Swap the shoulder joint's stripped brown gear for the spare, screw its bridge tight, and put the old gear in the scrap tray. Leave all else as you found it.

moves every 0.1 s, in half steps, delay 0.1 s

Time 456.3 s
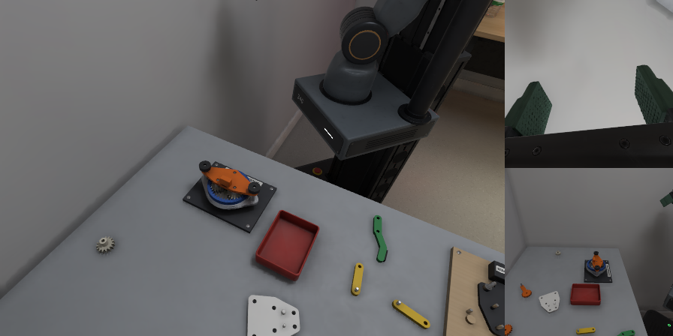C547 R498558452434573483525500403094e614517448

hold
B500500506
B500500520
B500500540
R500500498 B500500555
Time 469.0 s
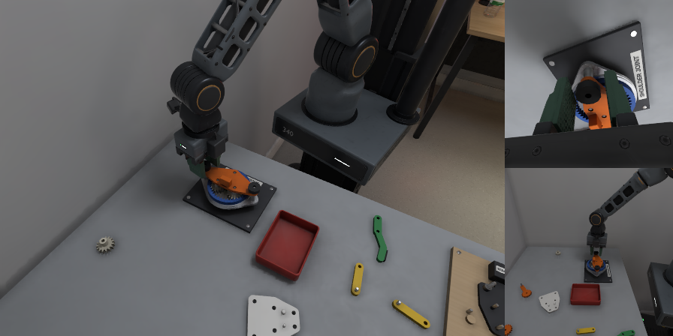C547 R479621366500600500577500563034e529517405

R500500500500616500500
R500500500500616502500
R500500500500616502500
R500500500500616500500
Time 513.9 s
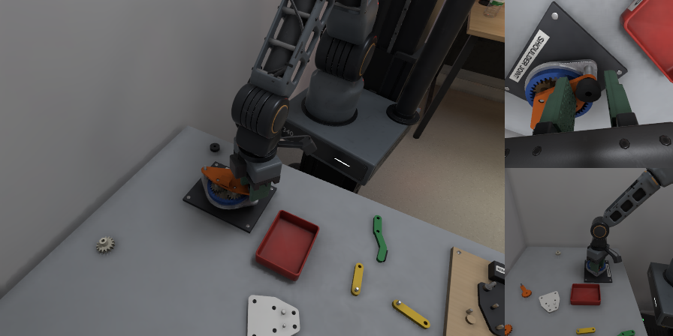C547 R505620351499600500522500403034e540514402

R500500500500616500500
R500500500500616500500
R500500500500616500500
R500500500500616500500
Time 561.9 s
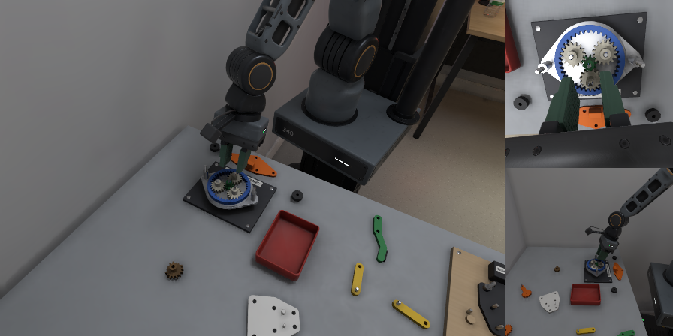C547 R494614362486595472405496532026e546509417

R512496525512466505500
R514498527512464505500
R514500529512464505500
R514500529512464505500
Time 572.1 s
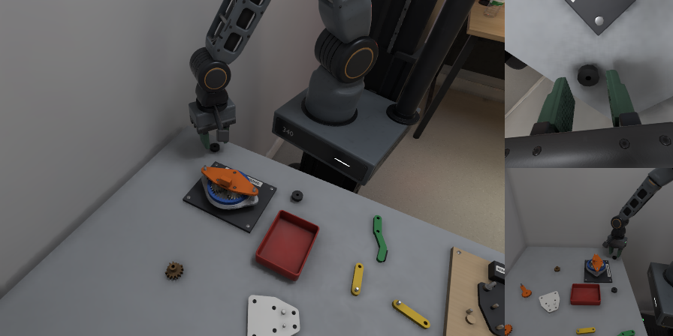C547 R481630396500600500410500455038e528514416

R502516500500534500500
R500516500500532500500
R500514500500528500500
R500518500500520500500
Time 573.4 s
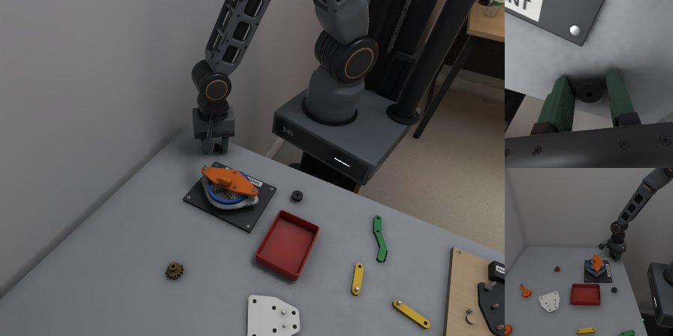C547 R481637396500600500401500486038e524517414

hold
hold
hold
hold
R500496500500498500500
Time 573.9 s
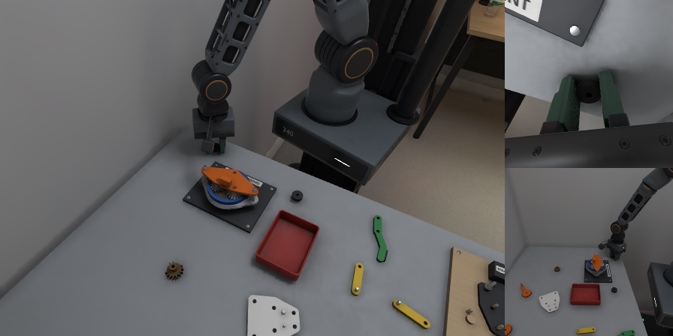C547 R481637396500600500401500485025e524517414

R498474500500492502490
R498448500500484502500
R498432500498474506500
R498430498497466510500
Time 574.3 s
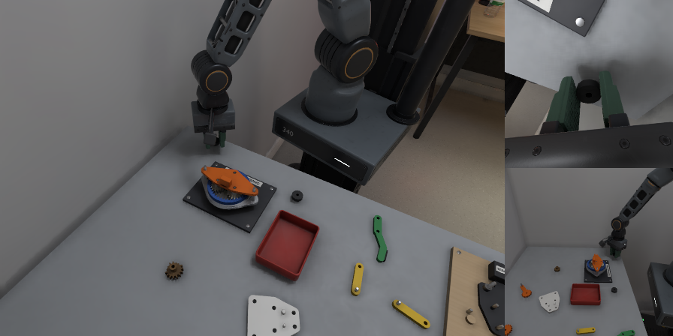C547 R481628396497600500403497475025e531513417

R500438494495464514500
R505446488495466516500
R507456481495466518500
R512462473495466518500
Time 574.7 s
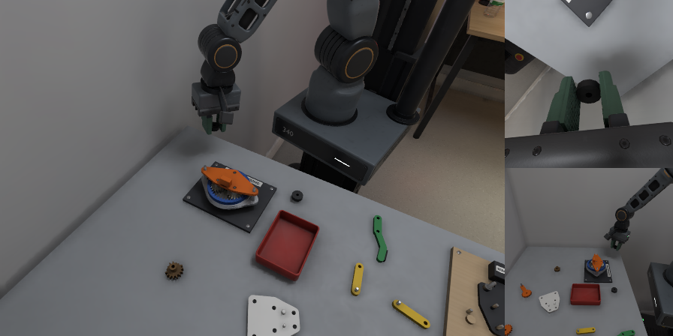C547 R482616394487599494414486452025e543509422

R521472465495466518500
R527480458495464516500
R534488450497464510500
R538496445502464504500
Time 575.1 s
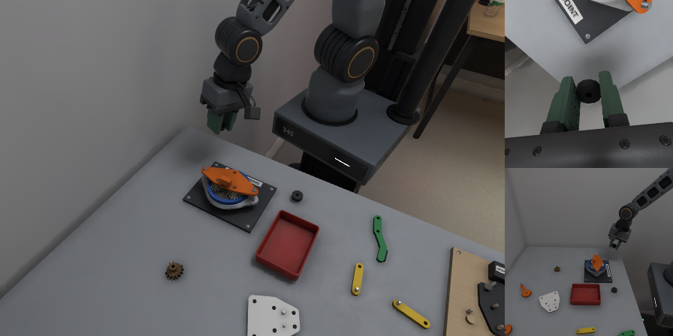C547 R487612386479597487431476432025e551507424

R536500445506464496500
R528502448509464491500
R510502451513464489500
R491502455515464489500
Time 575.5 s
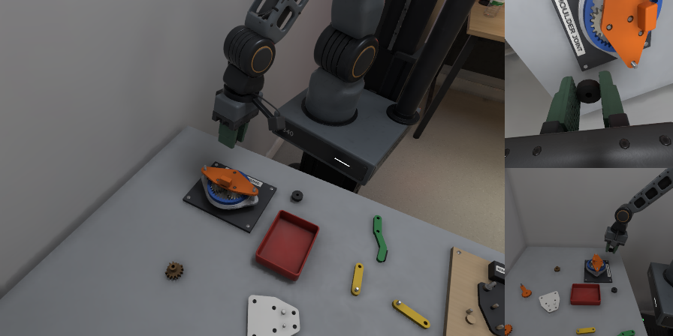C547 R493612375486598489450483415025e548508420

R473502458515466487500
R459502463513466487500
R446502470511466489500
R443504480509466491500
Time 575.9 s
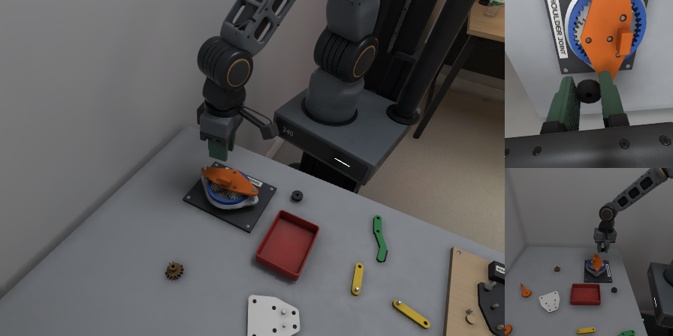C547 R485612367496600497472496404025e538512411

R461514489506470494500
R480522497504478498500
R494524500500488500500
R498522500
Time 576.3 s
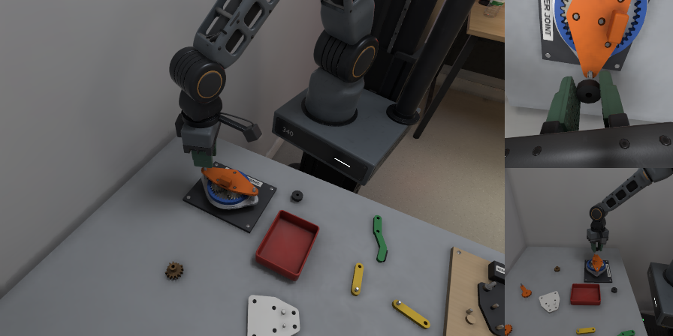C547 R479616366500600500488500401025e531515407

R500514500
hold
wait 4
R500502500
R498504500
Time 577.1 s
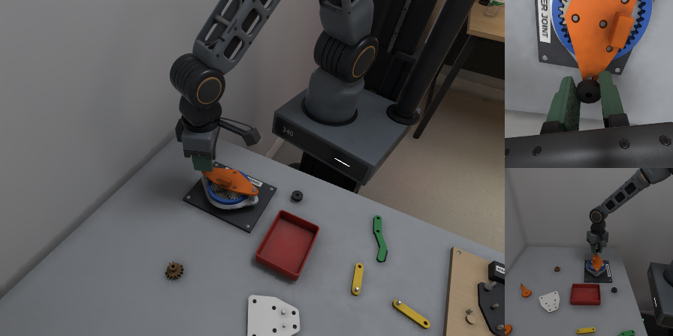C547 R479617366500600500488500401025e531516406

R498506500
R498508500
R500508500
R500510500
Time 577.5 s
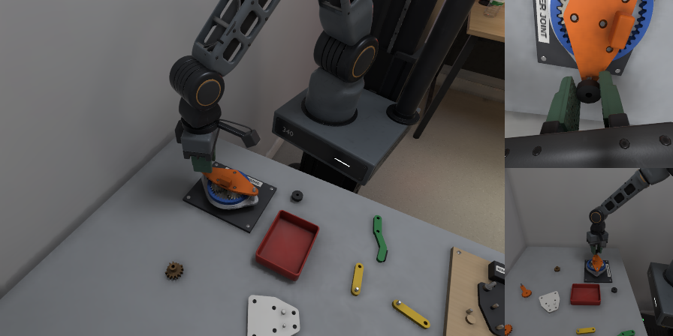C547 R479619366500600500488500401025e530516406

R500510500
hold
R502504500
hold
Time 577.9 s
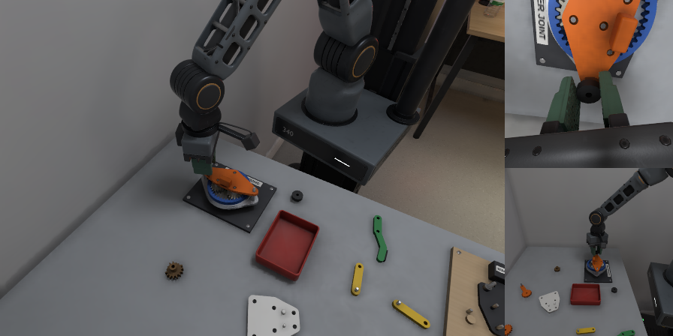C547 R479620365499600500488500401025e529517405

hold
R500504500500544500500
R500504500500590500500
R500504500500612500500
R500504500502614500500
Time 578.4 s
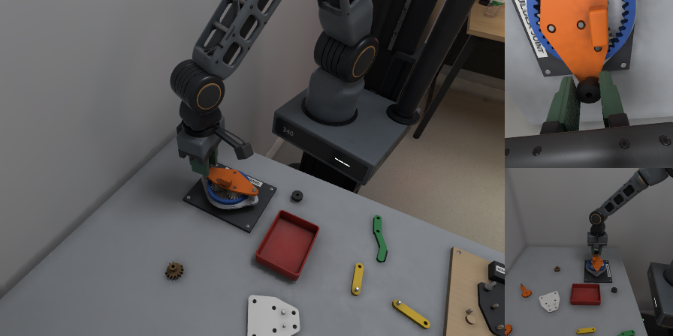C547 R479620365499600500442499418025e529517405

R500504500502614500500
R500504500500614500500
R500504500500614500500
R500504500500614500500
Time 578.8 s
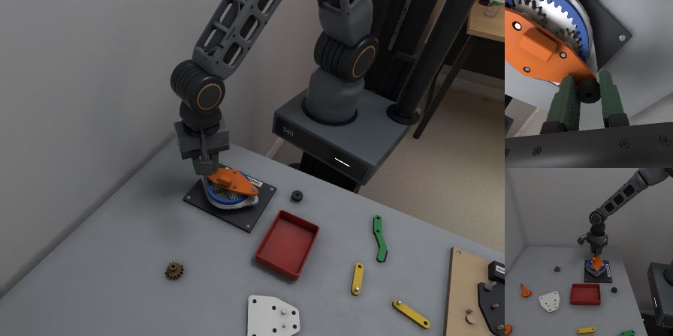C547 R479620365499600500401499486025e529517405

R500504500500614500500
R500504500500614500500
R500504500500614500500
R498504500500614500500
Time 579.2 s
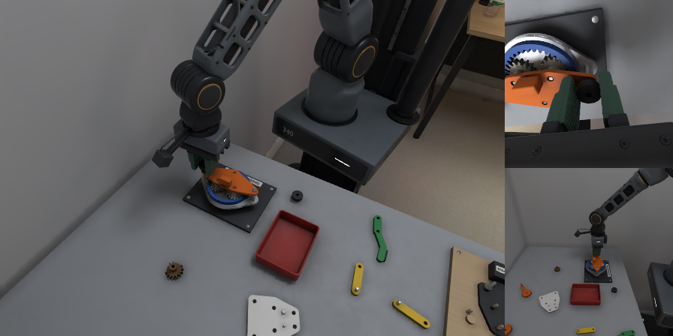C547 R479620365499600500421499561025e529517405

R498504500500614500500
R498504500500616500500
R498504500500616500500
R498504500500614500500
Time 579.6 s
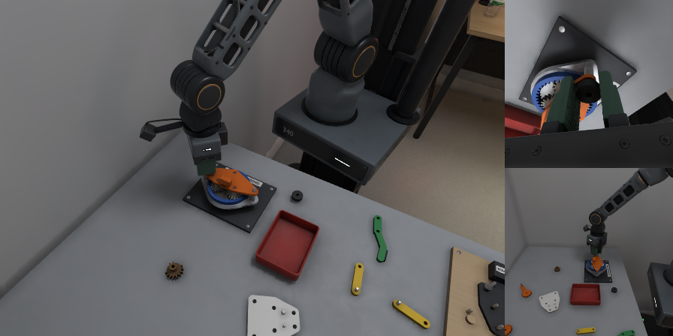C547 R479620365499600500491500600025e529517405

R500504502500614500500
R500504502500614500500
R500504502500614500500
R500504502500614500500
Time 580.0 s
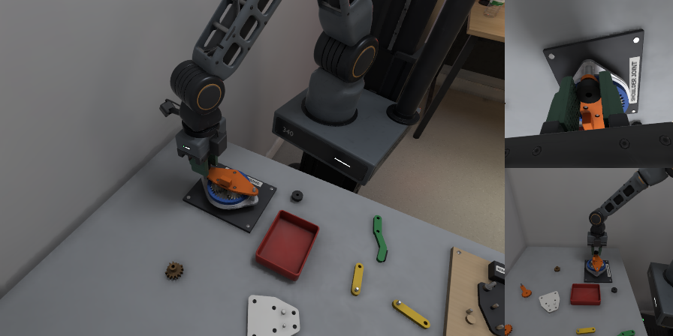C547 R479620365499600500557500582025e529517405

R500504502500616500500
R500504502500614500500
R500504502500614500500
R500504502500614500500
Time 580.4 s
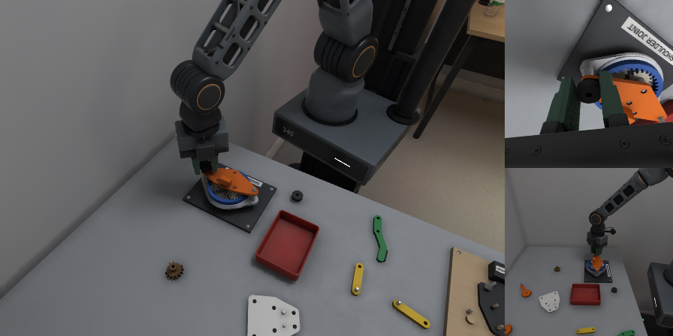C547 R479620365499600500600501505025e529517405

R500504502500614500500
R500504502500606500500
R500504502500570500500
hold
